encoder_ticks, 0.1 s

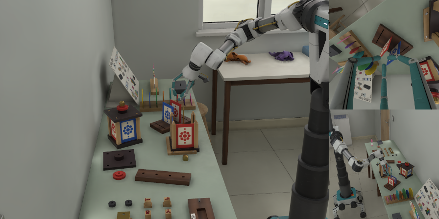R joints 51 60 -76 117 34 -90 23, 565 -386 166, 34 -38 -86, 80 60 5, 23, tips 0 -18 199, 16 9 200, -15 9 200. Torso joints 501. Base. Camera 708 1389 872, -4 -92 -40, -100 5 -3
2633,2727,1179,3374,2438,1029,2308,23,0,-18,199,16,9,200,-15,9,200,501,0,0,2048

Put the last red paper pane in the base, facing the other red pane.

2628,2715,1182,3352,2440,1018,2337,24,0,-18,199,16,9,200,-16,9,200,502,0,0,2048
